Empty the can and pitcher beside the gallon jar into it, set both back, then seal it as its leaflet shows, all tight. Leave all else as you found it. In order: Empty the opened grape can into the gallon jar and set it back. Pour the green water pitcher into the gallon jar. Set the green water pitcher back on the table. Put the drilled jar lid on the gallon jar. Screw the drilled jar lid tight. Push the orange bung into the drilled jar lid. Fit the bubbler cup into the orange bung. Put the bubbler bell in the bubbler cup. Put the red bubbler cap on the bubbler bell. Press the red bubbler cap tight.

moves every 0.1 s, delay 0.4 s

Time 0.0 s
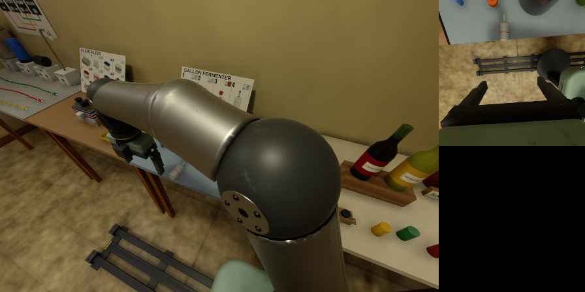C546 R442605329500600500592500461110e510532272

hold
R503499502
R507498504
R515497509
R525495514501500500500
R536493518502500499500
R545491521502499499500
R551491522502499499500
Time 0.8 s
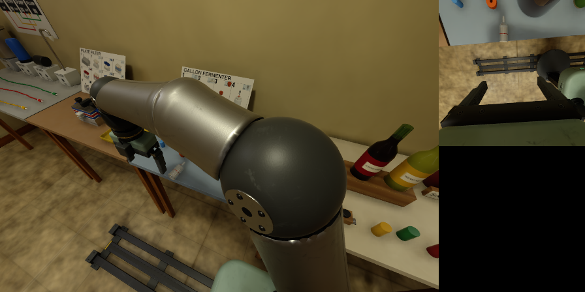C546 R444605330500600500592500461110e511532272

R555490520502500499500
R556490517502500499500
R557490516503499499500
R558491513503499498500
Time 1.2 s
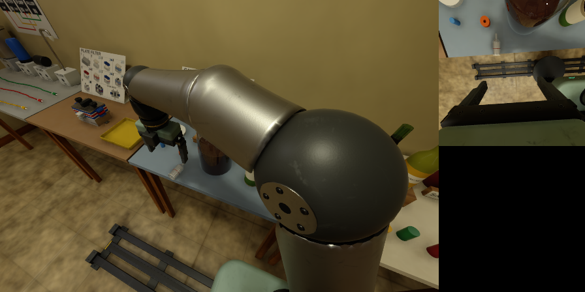C546 R462601339501600503593500462110e518529270

R558492510503499498500
R559493507503499499500
R559493504503499499500
R559495503503500498500
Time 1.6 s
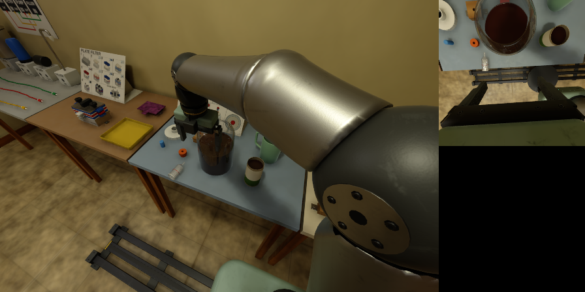C546 R487597346502600507593501463110e528525265

R559497501504500498500
R559498497504499498500
R560499494504499498500
R559502493504499498500
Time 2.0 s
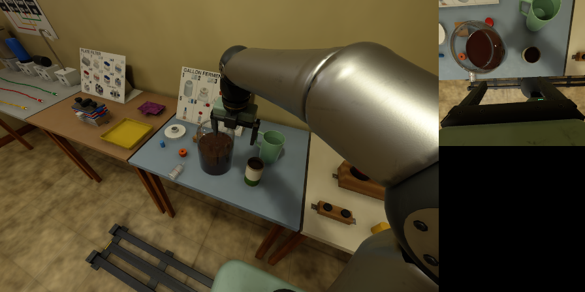C546 R513594349503599511593501464110e537522258

R559503490504499498500
R558505488503499498500
R557507485503499498500
R555509483504500498500
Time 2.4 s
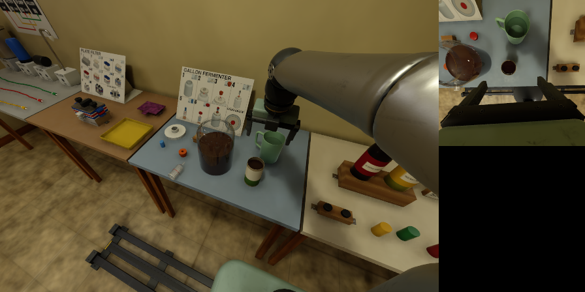C546 R540594348506598518594501466110e543521249

R555510480504500498500
R553512478503499499500
R552514476503499499500
R550514474503499498500e506501490
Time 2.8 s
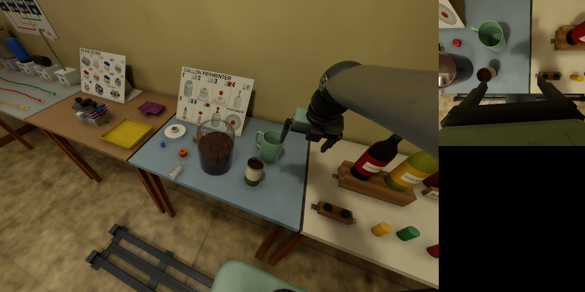C546 R566596342508597523595500467110e546520242

R547514472503500498500
R540514474503500499500
R533512477502500499500
R523508483
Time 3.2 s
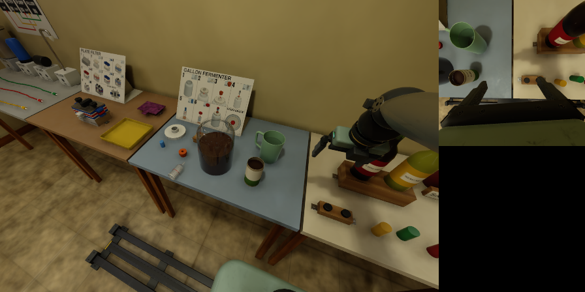C546 R590602331509595528595501469110e548520236

R513505489500500499500
R506503494
R503501497
hold
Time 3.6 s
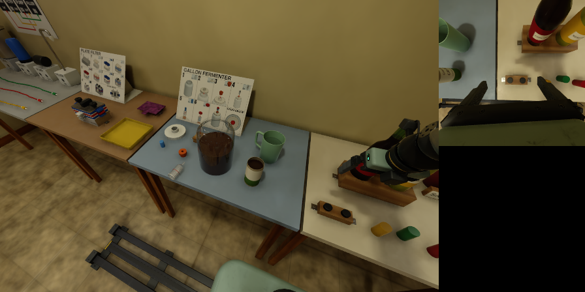C546 R606607321510594532595500469110e549521234

hold
R500500500
hold
hold
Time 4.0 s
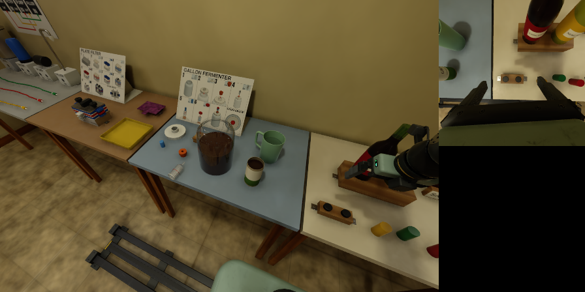C546 R609608318511594532595500469110e550521233

B500501500
B500508500
B500520500
R499500501 B500534500
B501545500
B501553500
B500558500
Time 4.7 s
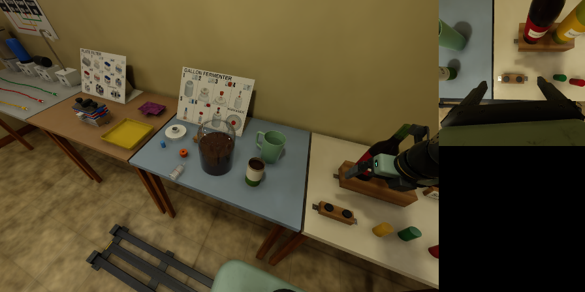C546 R609609318510594532595500469110e550521233

B501561501
B501560501
B500555500
B501547500
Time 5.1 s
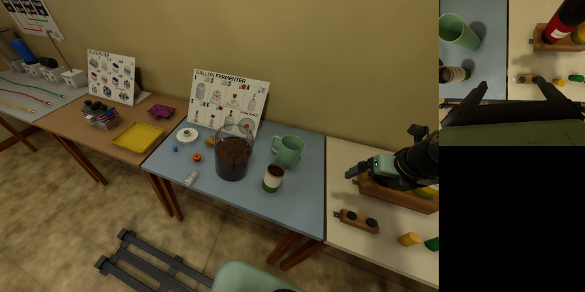C546 R609609318511594532595500469110e552521233

B501538500
B500526500
B500513500
hold
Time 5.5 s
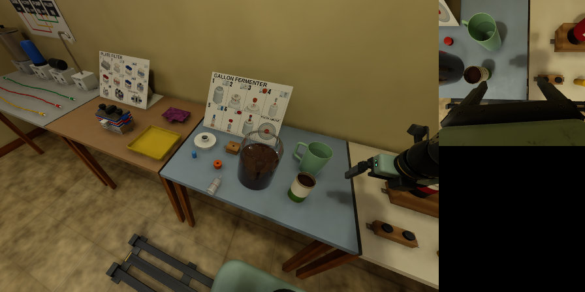C546 R609608318511594532595500469110e552521233

hold
hold
hold
hold
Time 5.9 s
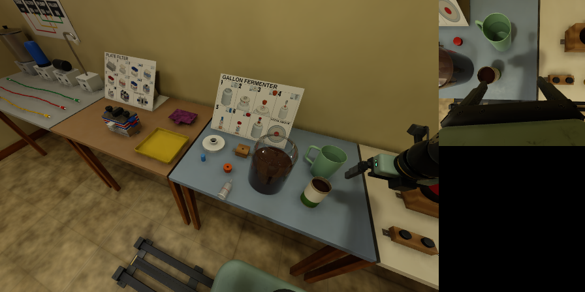C546 R609609318511594532595500469110e550521234

R500503501501498500500
R499507501502496500500
R498511502504490500500
R496514502506485501500
R494516502508479502500
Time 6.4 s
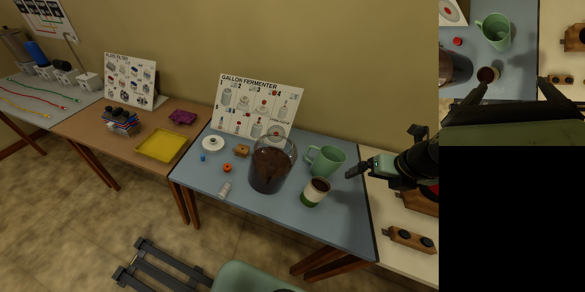C546 R609609318511594532595500469110e550521234

R491517501510475502500
R488516499511474501500
R486514497511473501500
R485512496511473501500
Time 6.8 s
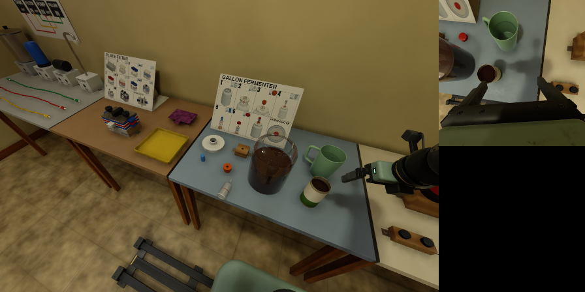C546 R608613319505592539599502483110e550521235

R484512497511474501500
R485512499509478501500
R487513503507484501500
R490512505504491501500
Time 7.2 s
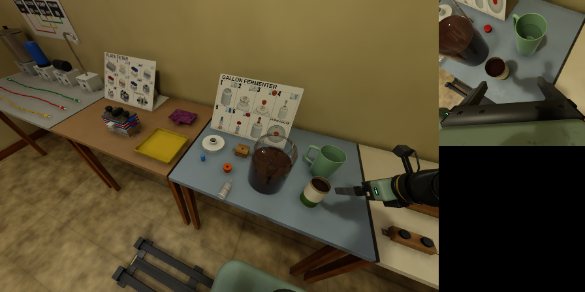C546 R603620319484585551597504523110e551521244

R494510506
R497506504
hold
hold
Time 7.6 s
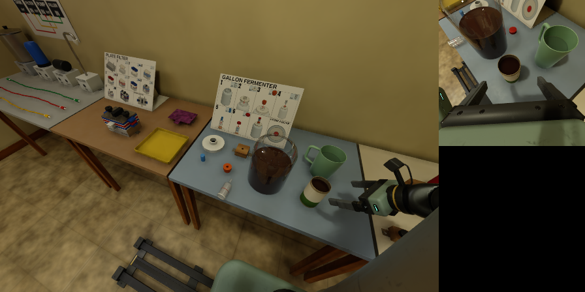C546 R596626318466577554584500554110e552523260

R500500500
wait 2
R498504502499500500490
R497508505
R494514510
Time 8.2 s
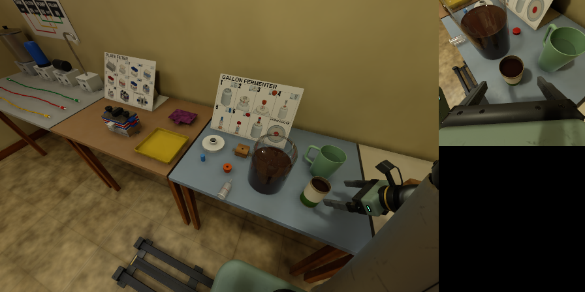C546 R595629320464576554583500556110e552524264

R492520513500499500500
R490524516
R489526518
R489525517e498512528
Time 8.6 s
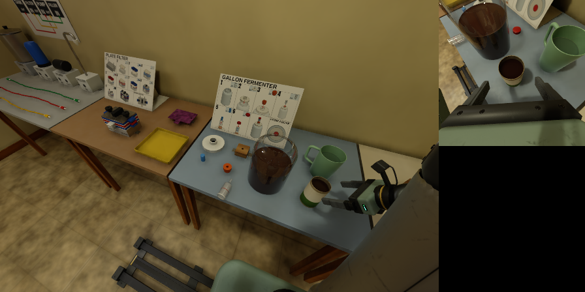C546 R594631322464577553583500556100e552524266

R490521515e497511524
R492515510
R496509506
R498504503
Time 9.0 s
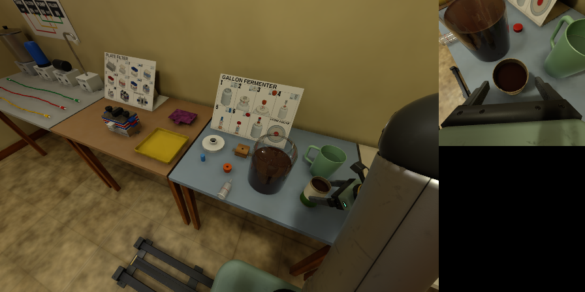C546 R589642329463577553582501557100e553529278

hold
hold
R500500500500500500460
R500500500500500500460
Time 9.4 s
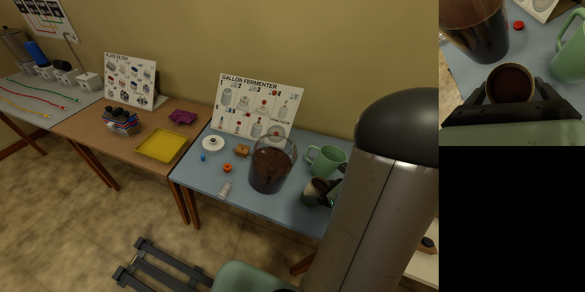C546 R586648333463577553582500557100e553533286

R500500500500500500460
R500500500500500499460
R500500500500500500490
R500500500500500500490
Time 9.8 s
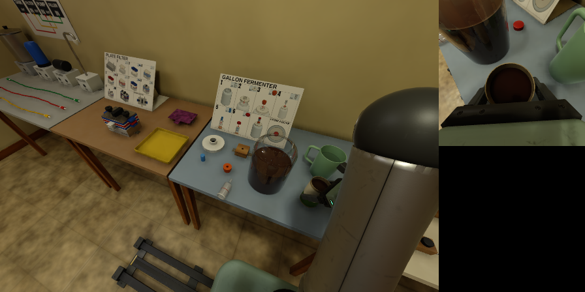C546 R586648333463577553582500557070e553533286

R501500500500500500490
R501500500500500500490
hold
R500500500
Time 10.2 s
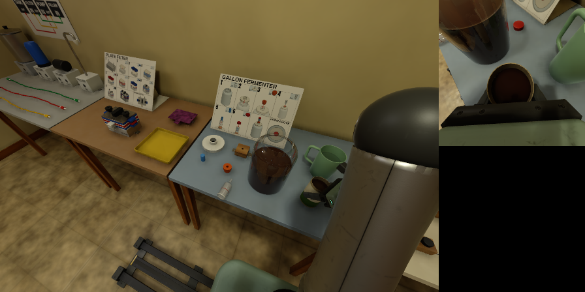C546 R586648333464577553582500557060e553533286

hold
hold
hold
hold
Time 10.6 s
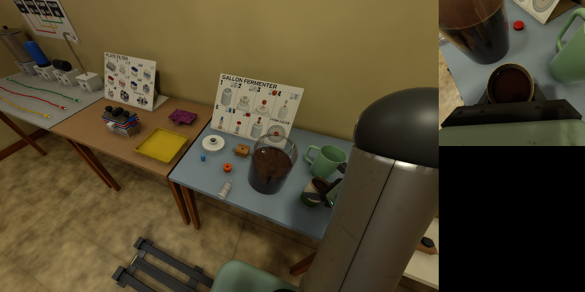C546 R586648333464577553582500557060e553533286

hold
hold
hold
R500497500
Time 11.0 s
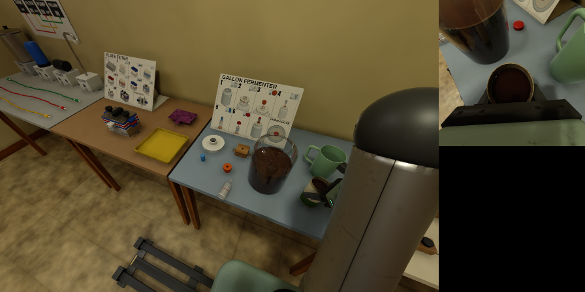C546 R586648333464577553582500557060e553533286

R500492500
R500484500
R500476500500499500500
R498467502499496499500
